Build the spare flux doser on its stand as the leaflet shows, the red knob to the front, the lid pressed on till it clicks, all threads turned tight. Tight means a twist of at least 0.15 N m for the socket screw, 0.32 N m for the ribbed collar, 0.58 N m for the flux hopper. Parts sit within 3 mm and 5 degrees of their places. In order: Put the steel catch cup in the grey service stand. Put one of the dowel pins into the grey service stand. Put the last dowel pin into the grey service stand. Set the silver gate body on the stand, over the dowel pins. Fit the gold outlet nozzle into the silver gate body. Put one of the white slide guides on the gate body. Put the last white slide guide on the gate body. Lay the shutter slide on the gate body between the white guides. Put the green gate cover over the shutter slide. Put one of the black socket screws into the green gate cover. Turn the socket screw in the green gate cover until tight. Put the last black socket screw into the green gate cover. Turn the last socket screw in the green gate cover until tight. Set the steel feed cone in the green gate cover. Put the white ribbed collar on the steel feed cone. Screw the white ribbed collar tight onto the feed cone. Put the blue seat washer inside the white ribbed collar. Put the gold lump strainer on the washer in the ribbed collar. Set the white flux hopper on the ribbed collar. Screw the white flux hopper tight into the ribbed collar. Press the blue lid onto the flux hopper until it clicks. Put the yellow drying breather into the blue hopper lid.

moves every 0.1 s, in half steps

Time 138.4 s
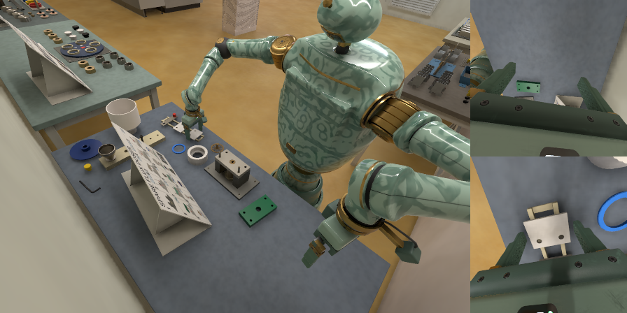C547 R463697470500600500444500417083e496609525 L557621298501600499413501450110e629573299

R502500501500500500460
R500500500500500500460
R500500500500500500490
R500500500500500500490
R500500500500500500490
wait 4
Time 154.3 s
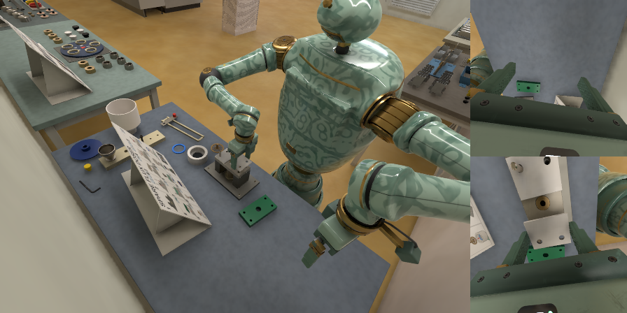C547 R518669399500600500570500572069e485616463 L557621298501600499413501450110e629573299

hold
hold
hold
R500514500
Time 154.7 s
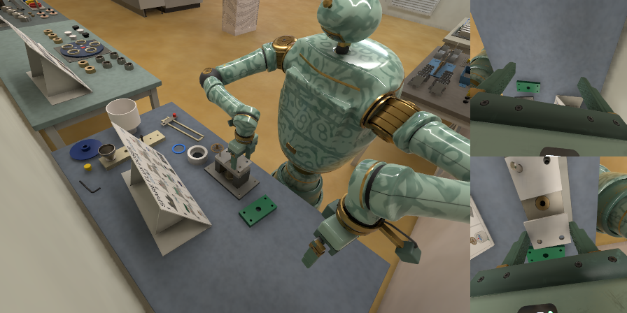C547 R518669399500600500570500571069e485616463 L557621298501600499413501450110e629573299

R500530500
R502532501
R502524501e509526504
hold
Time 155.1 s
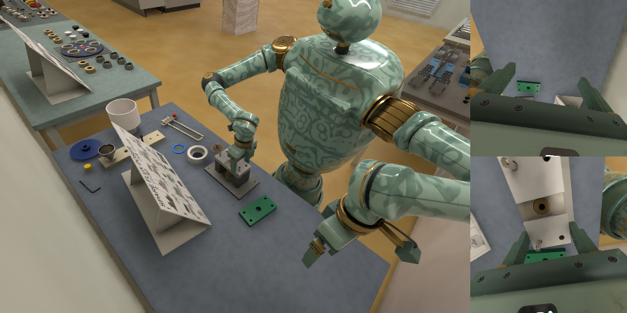C547 R518675399500600501570500571069e486621464 L557621298501600499413501450110e629573299

hold
hold
hold
hold
R500500500500500500511
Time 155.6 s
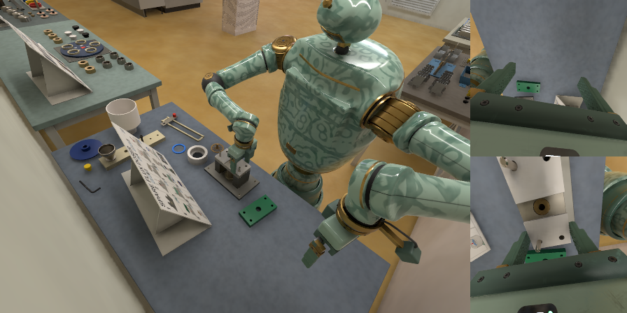C547 R518675399500600500570500571069e487622464 L557621298501600499413501450110e629573299

hold
hold
hold
hold
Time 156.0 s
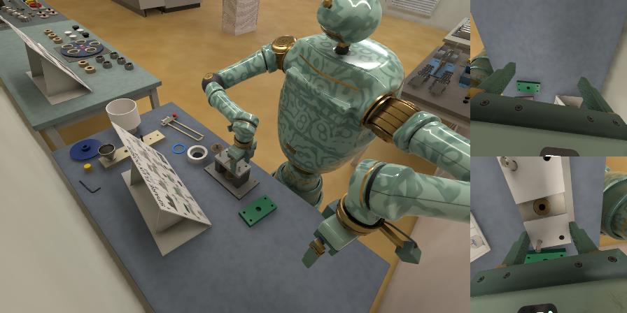C547 R518675399500600501570500571069e487622464 L557621298501600499413501450110e629573299

hold
hold
hold
R500482500500506500500
R499450502500516500500
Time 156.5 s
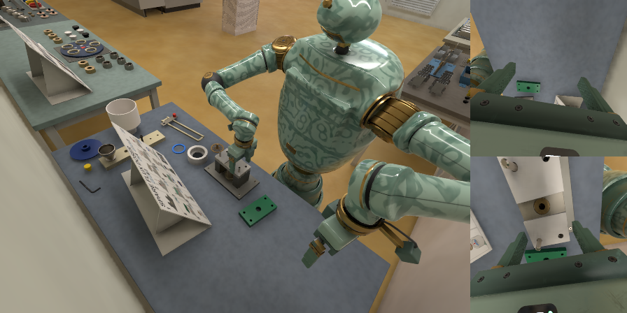C547 R518672399500600500572500569080e486621464 L557621298501600499413501450110e629573299

R486420506500534500500
R466402515500556500500
R439406526500574500500
R413426538500584500500
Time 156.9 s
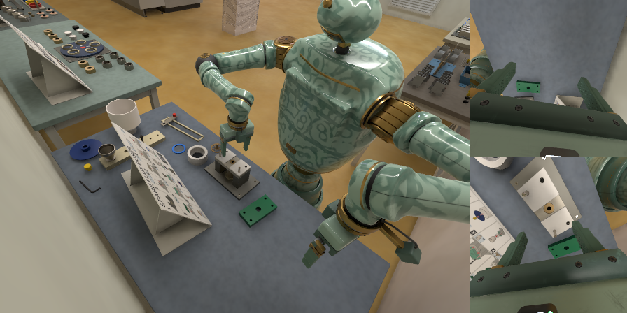C547 R509654403499600500594500533080e481605468 L557621298501600500413501450110e629573299

R394458544500590500466
R387484545500594500500
R386504547500598500500
R393516546500598500500
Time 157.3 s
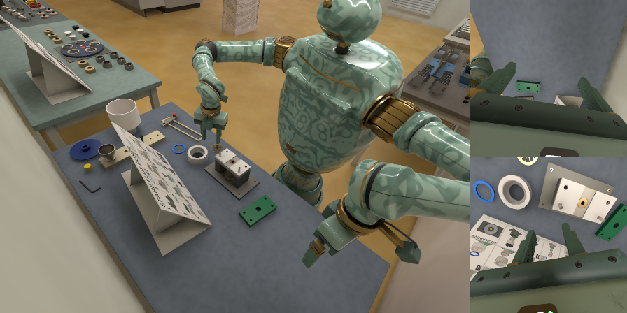C547 R486652412500600500594500466046e479597483 L557621298501600500413501450110e629573299

R397520548502598501500
R402522550502598501500
R408524555499596502500
R415526561499598502500
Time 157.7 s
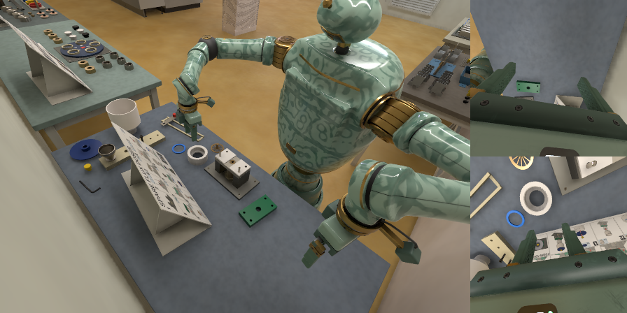C547 R466657423500600500549500413046e480597493 L557621298501600499413501450110e629573299

R421524566500598500500
R425524572502598501500
R432526580501598503500
R441526585501596503500
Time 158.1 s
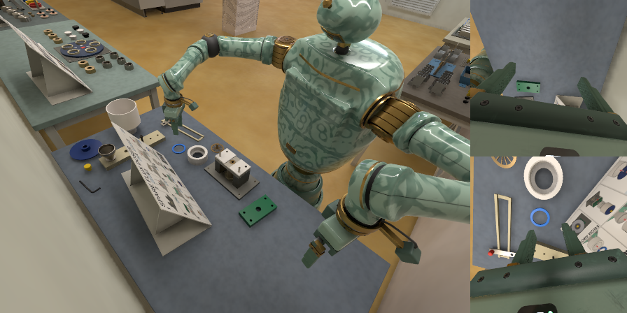C547 R451662438500600501480501402046e482597501 L557621298501600500413501450110e629573299

R449524591500596500500
R453524597500598500500
R459524602500600500500
R468524607502598501500
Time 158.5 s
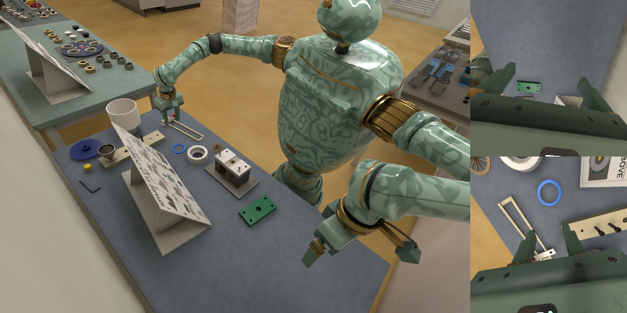C547 R441668458501600500421501439046e486598511 L557621298501600500413501450110e629573299

R474526612502598501500
R478528618500598500500e530494552
R479532621499596502500
R479534621499592502500
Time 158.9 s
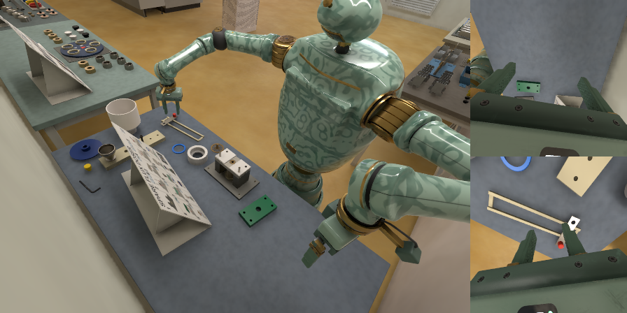C547 R436674483500600500400500504046e492597522 L557621298501600499413501450110e629573299

R481542617500584500500
R481548607500572500500
R485550586502558501500
R490544553502540501500
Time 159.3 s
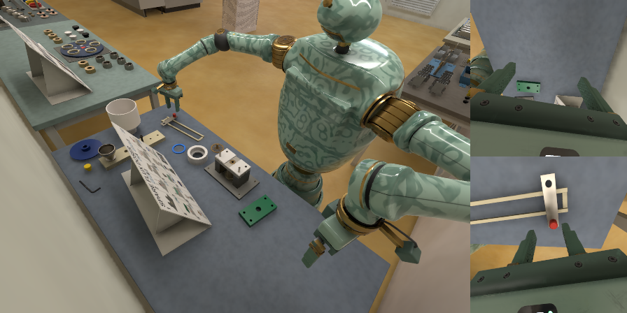C547 R433684503501600500414500551046e495600526 L557621298501600499413501450110e629573299

R496530522502520501500
R499514506500508500500
hold
hold
hold
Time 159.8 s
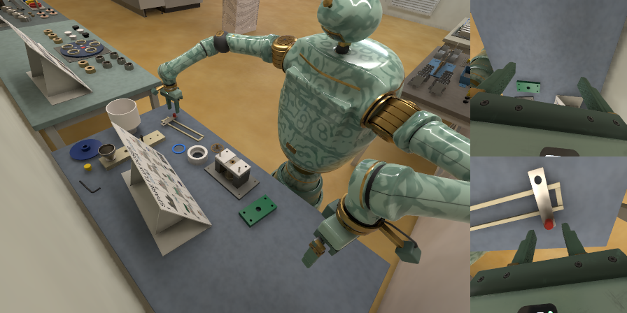C547 R432687504501600500417501556046e495602525 L557621298501600499413501450110e629573299

R503516499
R502534501502498501500
R500544500
R500542500
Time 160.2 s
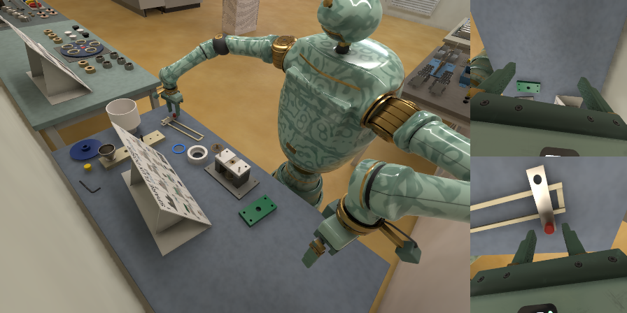C547 R432693504501600501417500556046e494604523 L557621298501600499413501450110e629573299

R502534501
R502522501
R500510500
hold
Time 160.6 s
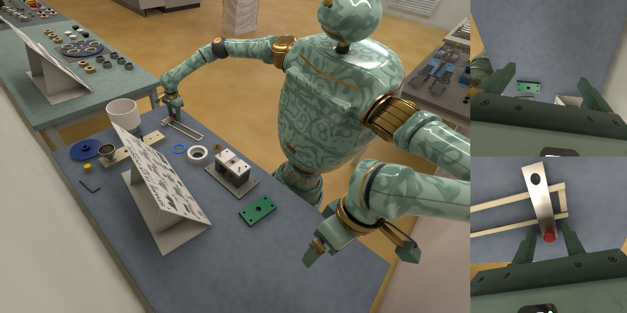C547 R433698504501600501417500556046e493607521 L557621298501600499413501450110e629573299

hold
R502498501500500500460
R502498501500500500460
R500500500500500500460
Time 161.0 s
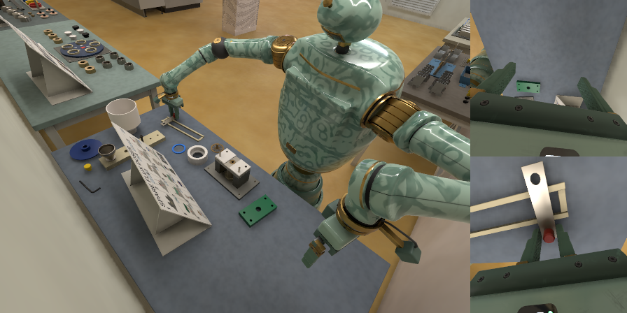C547 R433698504501600501417500555025e493607521 L557621298501600499413501450110e629573299

R500500500
hold
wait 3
R499500502
hold
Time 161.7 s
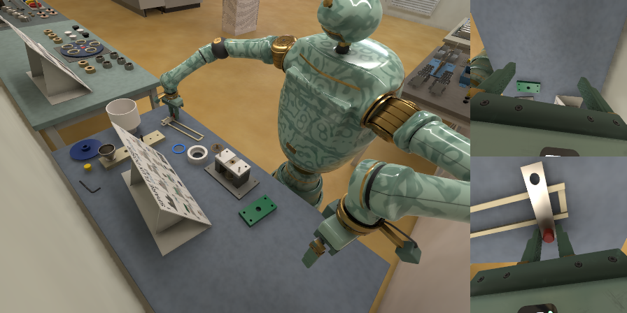C547 R432698504501600501417500555025e493607521 L557621298501600499413501450110e629573299

hold
hold
R506476492
R511452477500502500500e506466521
R526438446
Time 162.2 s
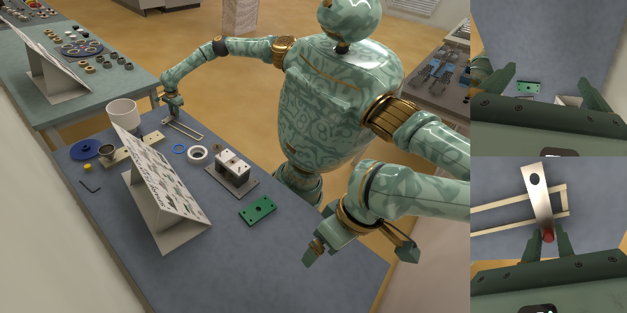C547 R433694502500600501417499556025e494604523 L557621298501600499413501450110e629573299

R539438419498504499500
R546440402
R549446395499504497500
R551452391501504498500
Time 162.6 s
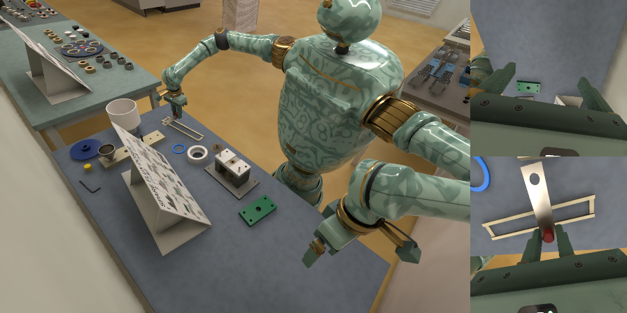C547 R442682484500600501418499558025e494599525 L557621298501600499413501450110e629573299

R553454392500504500500
R555454391498504499500
R561454394499506497500e475482464
R565456398499506497500e475480461
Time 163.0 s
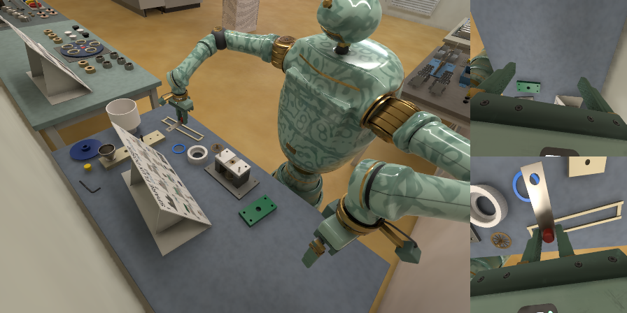C547 R453672462500600501421499561025e491596520 L557621298501600499413501450110e629573299

R570456403500504500500e475480459
R577456406500504500500e475482455
R581454411498506499500e476480448
R585456417499506497500e476476444
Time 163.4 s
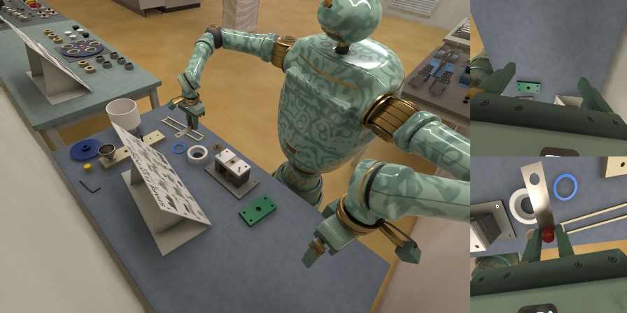C547 R466665445499600501423499563025e486592511 L557621298501600499413501450110e629573299

R589454419
R592456425500504500500
R597458429500506500500
R600466431
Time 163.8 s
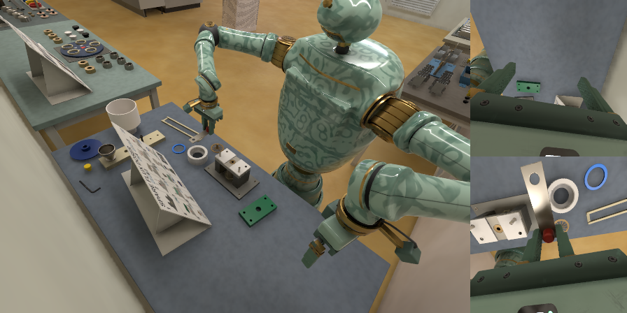C547 R487655427499600501426498567025e481586498 L557621298501600499413501450110e629573299

R603474430499504497500
R599498433499504497500
R592524438498504499500
R572556453498504499500
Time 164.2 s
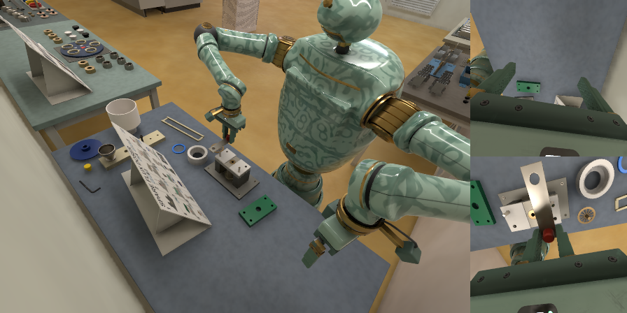C547 R505653415499600502427498569025e479582477 L557621298501600499413501450110e629573299

R545574471
R524570487
R509548495
R503524499
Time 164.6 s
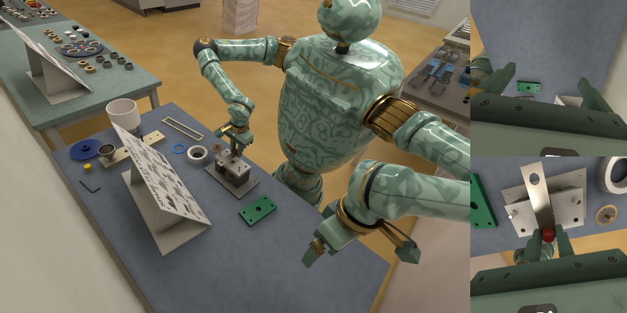C547 R513667409500600501428499570025e479591469 L557621298501600499413501450110e629573299

hold
hold
hold
R521506521500502500500
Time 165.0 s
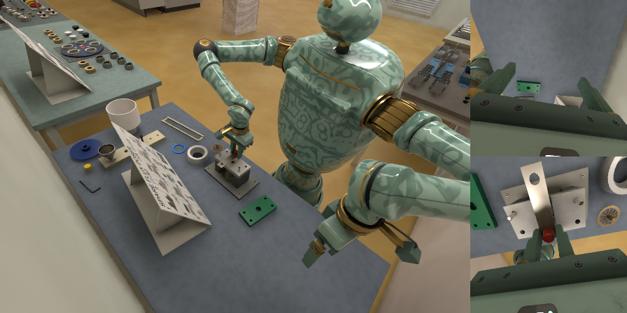C547 R514668409500600501428499570025e479592469 L557621298501600499413501450110e629573299

R538514541
R542524543
R530530530
R517530515
